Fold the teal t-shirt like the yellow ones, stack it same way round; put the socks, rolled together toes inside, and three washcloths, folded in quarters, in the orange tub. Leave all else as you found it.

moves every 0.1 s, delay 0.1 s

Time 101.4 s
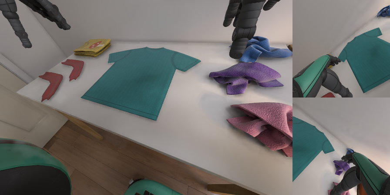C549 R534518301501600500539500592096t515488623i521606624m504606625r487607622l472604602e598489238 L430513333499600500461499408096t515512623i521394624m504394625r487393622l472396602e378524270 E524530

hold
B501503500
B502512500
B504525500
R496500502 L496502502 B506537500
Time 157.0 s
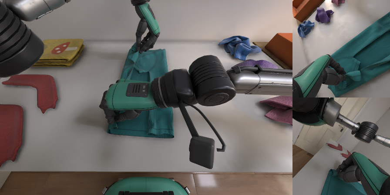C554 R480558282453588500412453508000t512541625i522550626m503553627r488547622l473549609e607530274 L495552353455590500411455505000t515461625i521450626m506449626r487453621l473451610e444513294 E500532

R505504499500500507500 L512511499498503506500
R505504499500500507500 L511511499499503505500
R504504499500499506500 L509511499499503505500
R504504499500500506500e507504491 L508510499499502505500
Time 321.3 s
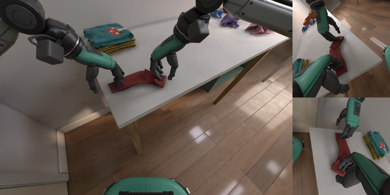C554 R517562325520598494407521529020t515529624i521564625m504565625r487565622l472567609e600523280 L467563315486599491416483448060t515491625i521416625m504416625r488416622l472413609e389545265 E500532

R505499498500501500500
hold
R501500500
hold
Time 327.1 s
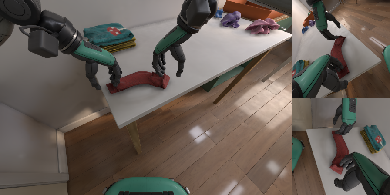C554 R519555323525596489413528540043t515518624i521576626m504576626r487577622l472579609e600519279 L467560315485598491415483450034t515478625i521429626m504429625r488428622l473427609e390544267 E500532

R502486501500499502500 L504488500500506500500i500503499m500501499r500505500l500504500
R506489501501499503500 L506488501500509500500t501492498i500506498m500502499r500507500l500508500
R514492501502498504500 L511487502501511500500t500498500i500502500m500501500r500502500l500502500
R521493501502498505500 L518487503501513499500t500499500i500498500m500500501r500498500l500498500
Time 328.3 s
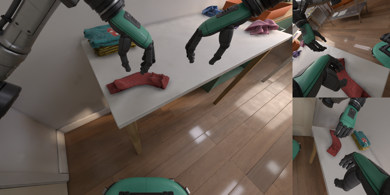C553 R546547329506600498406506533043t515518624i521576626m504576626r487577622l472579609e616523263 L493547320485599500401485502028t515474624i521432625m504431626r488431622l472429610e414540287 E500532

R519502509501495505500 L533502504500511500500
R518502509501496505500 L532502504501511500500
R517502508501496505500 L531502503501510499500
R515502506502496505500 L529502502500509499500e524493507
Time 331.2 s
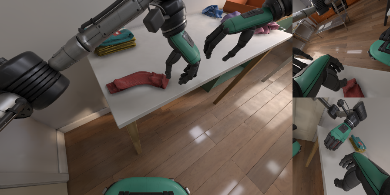C554 R562549337490599502402490518043t515518624i521576626m504576626r487577622l472579609e618526260 L524558320486599505407485534028t515474624i521432625m504431626r488431622l472429610e441537294 E500532

L493508503
L491507502500500501500
L491506502500500502500
L492506502501500502500
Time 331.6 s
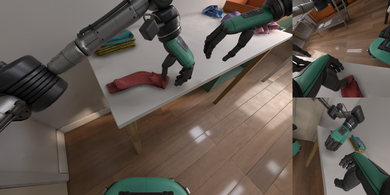C554 R562549337490599502402490518043t515518624i521576626m504576626r487577622l472579609e618526260 L522561321485599505407484533028t515474624i521432625m504431626r488431622l472429610e439539294 E500532

L493504502
L494503502
hold
hold
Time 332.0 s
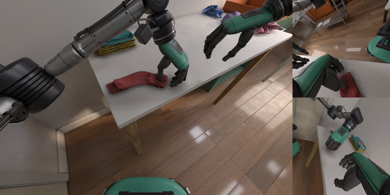C554 R562549337490599502402490518043t515518624i521576626m504576626r487577622l472579609e618526260 L518564323483598506407481533028t515474624i521432625m504431626r488431622l472429610e437540293 E500532

L500500500500500501500
hold
hold
R500499500
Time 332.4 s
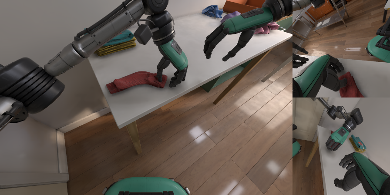C554 R562549337490599502402490518043t515518624i521576626m504576626r487577622l472579609e618526260 L518564323482598506407481533028t515474624i521432625m504431626r488431622l472429610e437540293 E500532

L499501500
L499502500
L499502500
L500502500
hold
L499502500
L499502500m500500499
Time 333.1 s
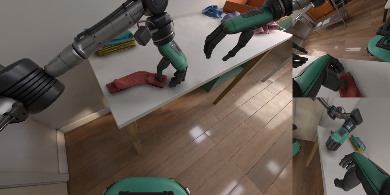C554 R563549337490599502402490518043t515518624i521576626m504576626r487577622l472579609e618526260 L518565323482598506407481533027t515474624i521432625m504432625r488431622l472429610e437540293 E500532

hold
Lt500501500i500499501
Lm500500501
hold
L499503500t500497500i500502500m500502500r500503500l500503500
L498503500t500495500i500506500m500505500r500505500l500505500
L496502501m500506500r500505500l500505500
L495502502t500495500i500505500m500505500r500505500l500506500
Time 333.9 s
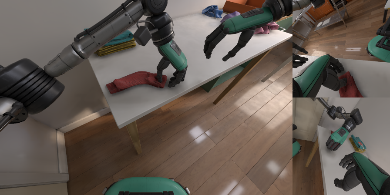C554 R563549337490599502402490518043t515518624i521576626m504576626r487577622l472579609e618526260 L518565323482598506407481533022t515472624i521436626m504435625r488435622l472432610e436540293 E500532

L496502501t500496500i500506500m500505500r500505500l500506500
L496502501t500496500i500505500m500505500r500505500l500506500
L496502501t500496500i500506500m500505500r500506500l500506500
L496501501t500497500i500506500m500506500r500506500l501506500
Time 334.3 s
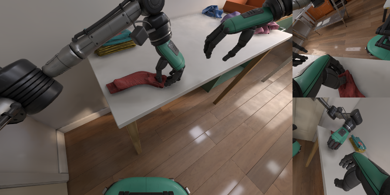C554 R563549337490599502402490518043t515518624i521576626m504576626r487577622l472579609e618526260 L516565323482598506407481532009t515466624i521442626m504441626r488441622l472440610e435540293 E500532

L496502501t500497501i500506500m500506500r500506500l501506500
Lt500497501i500506500m500506500r500506500l500506500
Lt500497500i500507498m500506499r500506500l500506500
Lt500495500m500506499r500506500l500505499
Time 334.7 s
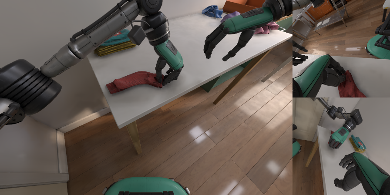C554 R563549337490599502402490518043t515518624i521576626m504576626r487577622l472579609e618527261 L515565324482598507407481533000t515462625i521447626m504447626r488448622l472447610e435541293 E500532

L499502501i500503499m500502499
Lt502483495i499509497m501504498
Lt504469487i498516493m501508496
Lt505461479i497522489m501511494
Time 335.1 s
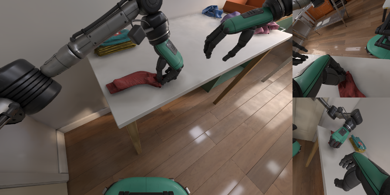C554 R563549337490599502402490518043t515518624i521576626m504576626r487577622l472579609e618526260 L515565324482598506407480533000t514462626i521450625m504450626r488453622l472451609e435540293 E500532

Lt505462480
hold
hold
L499497500499500497500
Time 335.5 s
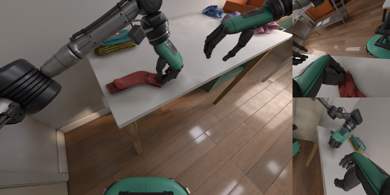C554 R563549337490599502402490518043t515518624i521576626m504576626r487577622l472579609e618526260 L515565324482598506407480532000t514460625i522450626m502451625r488453622l472451609e435540293 E500532

L497494501498499493500
L496492502497499491500
L495491501496499490500
L494490501496499489500
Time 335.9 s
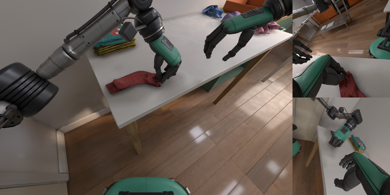C554 R563549337490599502402490518043t515518624i521576626m504576626r487577622l472579609e618526260 L514562324491600503406491532000t514460625i522450626m502451625r488453622l472451609e432542292 E500532

L493491502497499489500
L491491503497498489500
L490491503496497488500
L489492503496497488500
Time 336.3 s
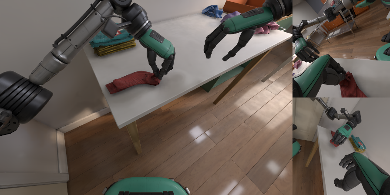C554 R563549337490599502402490518043t515518624i521576626m504576626r487577622l472579609e618526260 L511558325508600498405508530000t514460625i522450626m502451625r488453622l472451609e427546290 E500532

L489493504496497487500
L489495504496497487500
L488497503496497488500
L488499503497497488500
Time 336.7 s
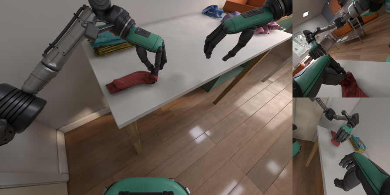C554 R563549337490599502402490518043t515518624i521576626m504576626r487577622l472579609e618526260 L507556326527596493407528525000t514460625i522450626m502451625r488453622l472451609e421552286 E500532

L489501503497496488500
L490502502497496488500
L490502502498496489500
L490502501498497490500e489511488
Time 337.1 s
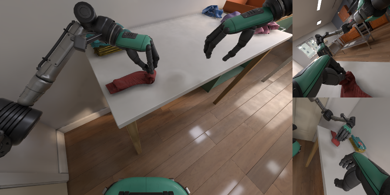C554 R563549337490599502402490518043t515518624i521576626m504576626r487577622l472579609e618526260 L503556327544589491413545518000t514460625i522450626m502451625r488453622l472451609e416558281 E500532

L490502501498497491500
L492503501498497491500
L493503501498497492500
L496502500
